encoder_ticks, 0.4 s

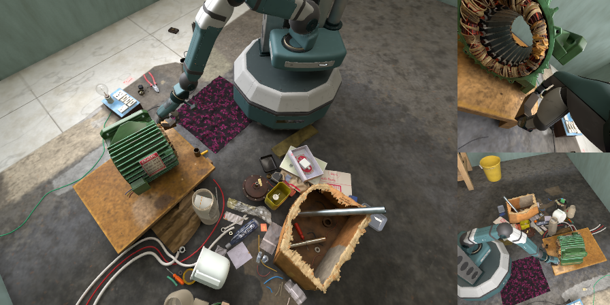R joints 67 55 97 -16 -2, 324 -583 181, 4 -13 -99, 41 -90 13, 37, tips 15 11 124, 15 80 125, 7 44 63. Torso joints 18. Camera 931 -280 1015, -47 -2 -88, 0 100 -3
2809,2671,3151,1863,2029,37,15,11,124,15,80,125,7,44,63,18

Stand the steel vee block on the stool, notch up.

2821,2742,3059,1881,2026,21,17,31,122,17,62,123,7,44,63,18
